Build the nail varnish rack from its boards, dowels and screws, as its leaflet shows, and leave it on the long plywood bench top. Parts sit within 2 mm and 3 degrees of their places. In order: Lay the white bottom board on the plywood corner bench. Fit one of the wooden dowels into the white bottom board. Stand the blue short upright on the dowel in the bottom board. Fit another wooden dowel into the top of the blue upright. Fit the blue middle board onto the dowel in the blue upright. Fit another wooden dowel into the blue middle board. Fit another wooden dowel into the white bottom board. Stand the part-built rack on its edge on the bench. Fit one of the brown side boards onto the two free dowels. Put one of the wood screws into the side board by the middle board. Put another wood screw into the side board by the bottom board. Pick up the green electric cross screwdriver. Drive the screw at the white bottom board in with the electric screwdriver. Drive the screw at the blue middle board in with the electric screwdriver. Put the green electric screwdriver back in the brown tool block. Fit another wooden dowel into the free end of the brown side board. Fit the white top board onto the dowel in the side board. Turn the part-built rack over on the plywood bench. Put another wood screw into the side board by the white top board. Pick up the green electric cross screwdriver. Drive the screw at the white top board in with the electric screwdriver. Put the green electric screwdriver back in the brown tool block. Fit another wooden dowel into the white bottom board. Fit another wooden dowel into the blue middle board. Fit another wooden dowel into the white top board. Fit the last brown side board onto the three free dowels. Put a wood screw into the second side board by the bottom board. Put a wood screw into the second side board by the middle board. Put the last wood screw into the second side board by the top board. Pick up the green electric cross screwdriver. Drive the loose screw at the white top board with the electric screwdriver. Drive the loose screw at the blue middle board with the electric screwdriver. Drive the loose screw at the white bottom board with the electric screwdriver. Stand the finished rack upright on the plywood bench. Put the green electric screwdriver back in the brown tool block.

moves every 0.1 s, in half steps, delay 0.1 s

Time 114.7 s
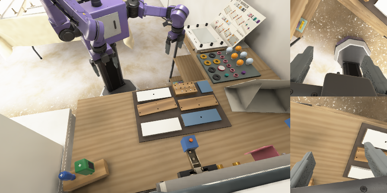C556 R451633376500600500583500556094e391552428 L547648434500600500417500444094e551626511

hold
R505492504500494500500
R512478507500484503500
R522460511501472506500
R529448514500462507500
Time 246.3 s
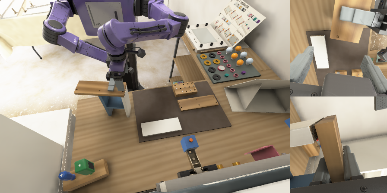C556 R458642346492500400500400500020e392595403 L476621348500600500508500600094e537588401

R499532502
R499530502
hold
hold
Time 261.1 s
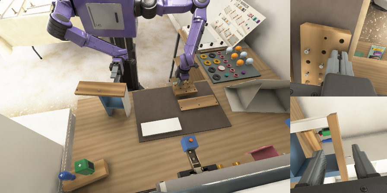C556 R459643365492500400500400500050e401589405 L559689397500600500483500599007e580594468

L472394487
L450382473
L428378459
L411382449
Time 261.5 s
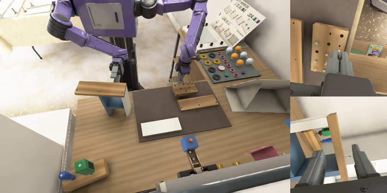C556 R459643365492500400500400500050e401589405 L556672395500600500483500599007e579591471

L399390442
L392398437
L386404435
L383408433
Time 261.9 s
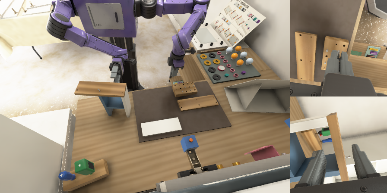C556 R459643365492500400500400500050e401589405 L540653386500600500484500599007e579594460

L380412433
L379416432e445514364
L379420432
L376422432
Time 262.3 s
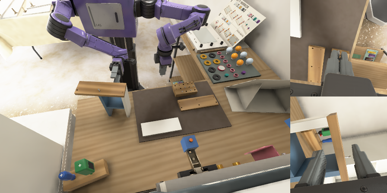C556 R459643365492500400500400500050e401589405 L521638374500600500483500599007e574598438

L375426429
L374430428
L371436429
L369446427
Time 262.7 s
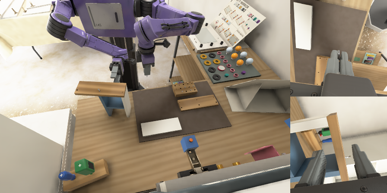C556 R459643365492500400500400500050e401589405 L500625362500600501483499599007e559595416

L375468429
L386496435
L414530451
L447558468
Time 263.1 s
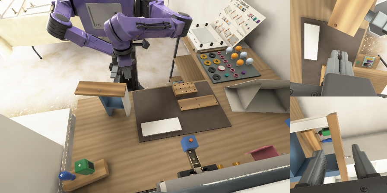C556 R459643365492500400500400500050e401589405 L479618350501600501483499599007e539589402

L478570483
L495566494
L500542500
L502522501
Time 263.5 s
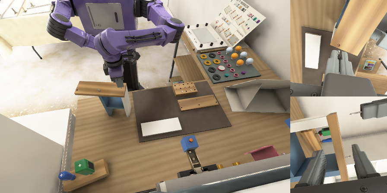C556 R459643365492500400500400500050e401589405 L472628346500600500483500599007e533594399

hold
L500502500
hold
hold
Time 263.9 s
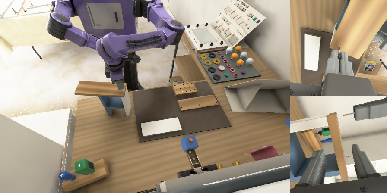C556 R459643365492500400500400500050e401589405 L472631346500600500484500599007e534596399

L502510501
L502522501
L502530501
L500530500
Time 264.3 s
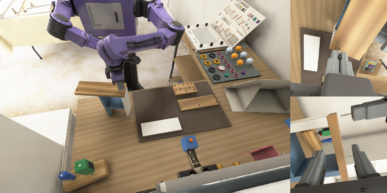C556 R459643365492500400500400500050e401589405 L472633346500600500483500599007e534597399

L500530500
L500526500
L500518500
hold
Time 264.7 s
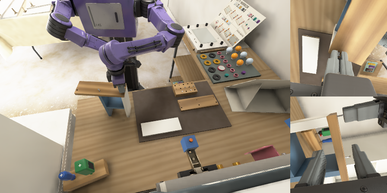C556 R459643365492500400500400500050e401589405 L472638346500600500484500599007e535600400

L500502500
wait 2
R502482507498498503500 L500500500498500499514
R506464512494496508500
R510442520488494513500
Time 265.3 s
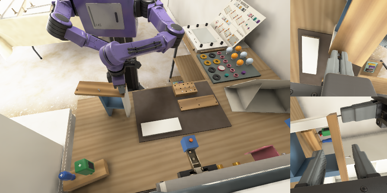C556 R459643365492500400500400500050e401588405 L472639346500600500484500599018e535600400

R511424526484494515500 L499494502
R516402532479490522500 L500474503
R518386539474488525500 L504452501
R519378542471488528500 L520434497496492499500
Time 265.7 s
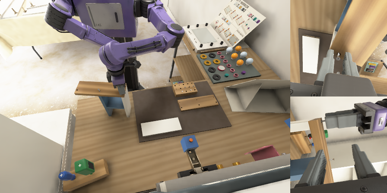C556 R461631369497491400509401509050e404578408 L472638346501600500484500599021e535600400

R519382542472488527500e512408547 L543430492490480500500e527474510
R516402535479492522500e503428540 L578448489483464500500
R514428525484494515500e498450529 L610474483477452500500
R509458514490496510500 L637500477473444500500
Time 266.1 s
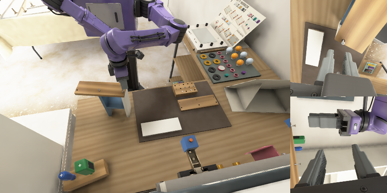C556 R464611376506476403522406525050e407562415 L478627345501600495474505596021e539595401

L654516475470440500500
L660522477471442498500
L654520478474446498500
L630514483478456499500
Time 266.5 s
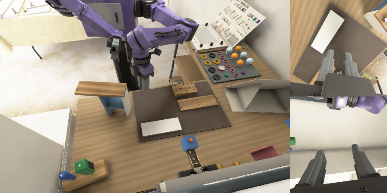C556 R465606378509472404526408529050e406558418 L503628341505598479444520581021e554600412

L600508487484466498500
L560504493490480497500
hold
hold
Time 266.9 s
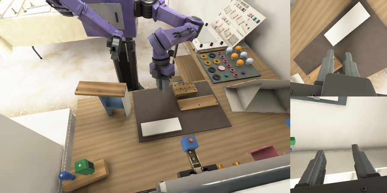C556 R465606378509472404526408529050e406558418 L522630339511595471428528564021e562602420

hold
hold
hold
Re496504495
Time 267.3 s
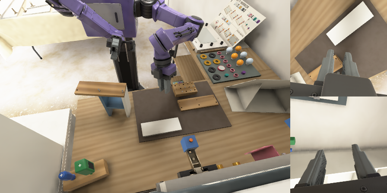C556 R465606378509472404526408529050e407558418 L523630339513595470428529563021e563602421

Re488514486
Re482520481
hold
hold
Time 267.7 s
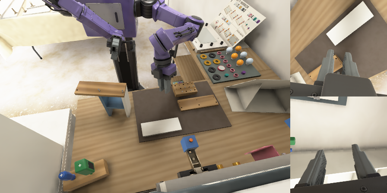C556 R465606378509472404526408529050e405560416 L523630339512595470428529563021e563602421

hold
hold
B501500502
B504500510
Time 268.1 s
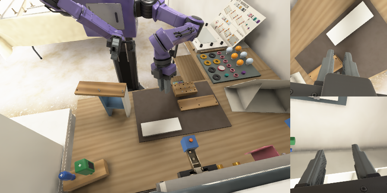C556 R465606378509472404526408529050e404561415 L523630339513595470428529563021e563602421

B509500524
R501500498 L503500500 B515501541
B520501555
R507502498 L508502499 B524501565
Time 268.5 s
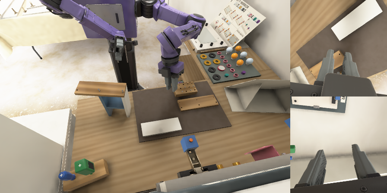C556 R474606376517472406523408531050e409561409 L534630342515595471423530557021e567602425

B527502571
B529502576
B528502575
B526502570
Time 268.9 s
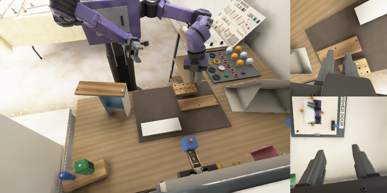C556 R497606372536472411517408535050e426561393 L564630351520595475413529540021e578602439

B523502563
B520501551
B514501537
L496498499 B508501522
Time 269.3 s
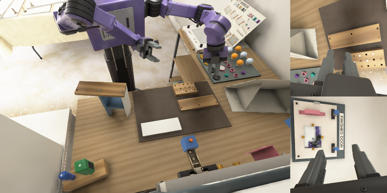C556 R517606373551472418511408538050e444561381 L586630364524595479407529524021e585602454

R494498501 L494498498 B503500507
R494496501 B501500494
L496498499 B500500484
R497500498 B499500476
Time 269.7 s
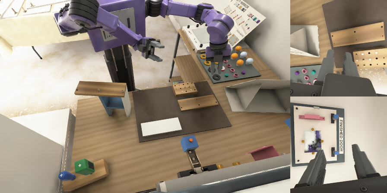C556 R519606373552472419510408538050e448561378 L588630365525595479407529523021e586602457

L498500496 B499500467
R497500498 L497500498 B500500459
B500500451
L497500498 B500500444
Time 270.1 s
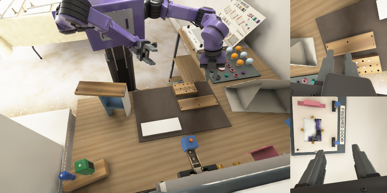C556 R509606367544472414514408537050e440560379 L577630352522595477410529532021e584602445

L497500498 B500500437
R497500500 B500500432
R497500500500502500500 B500500427
R497500500 L497498500 B499500422
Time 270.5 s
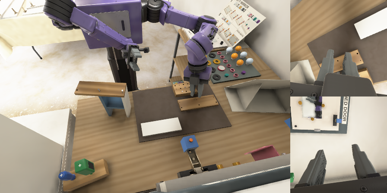C556 R490606358527472408520408534050e425560382 L554630330518595473417529548021e579602421

L497498500 B499500418
B500500416
B500500415
L498500499 B500500414
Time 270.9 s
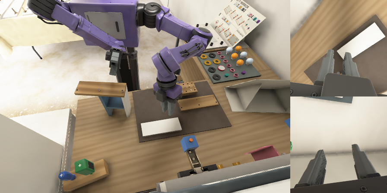C556 R464606352504472404528408528050e407560391 L519630310511595470431529566021e566602393

B499500413
B500500414
B500500417
B500500421
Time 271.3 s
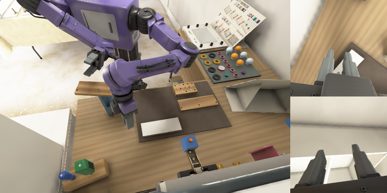C556 R436606352480472406534408520050e391560404 L479630298503595468450529581021e544602367

B499500424
B499500429
B500500434
L503498502 B500500441
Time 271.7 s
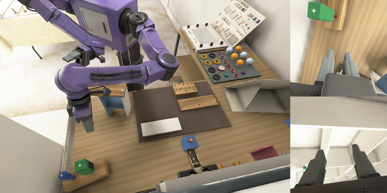C556 R412606358460472412537408512050e379560419 L443630296496595468468529590021e521602349

B500500448
R501500498 L503500500 B500500456
B500500463
L503500500 B500500472
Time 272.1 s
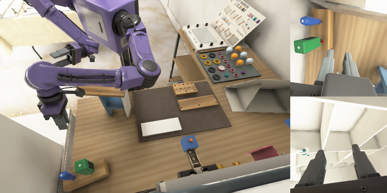C556 R397606365448472419539408507050e373560431 L419630299492595469482529594021e503602340

R503500500 B500500481
L503500500 B500500490
R504500498500498500500 L504500498
R503500500
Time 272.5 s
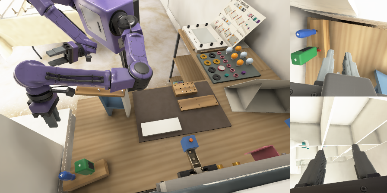C556 R393606368444472422539408505050e371560436 L411630301490595469486529595021e495602337

hold
hold
L499500502
hold
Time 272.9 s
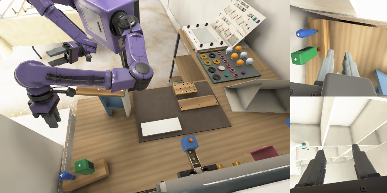C556 R393606368445472421539408505050e371560436 L412630301490595469486529595021e495602337

hold
hold
L511498486503498500500
L523498470507496498500
L536494452511492498500
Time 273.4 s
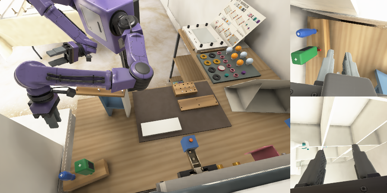C556 R393606368445472421539408505050e371560436 L412630300490595470486529595021e495602337

L547492438514490498500
L560486420518488496500
L572480404524484495540
L579480394528482493540
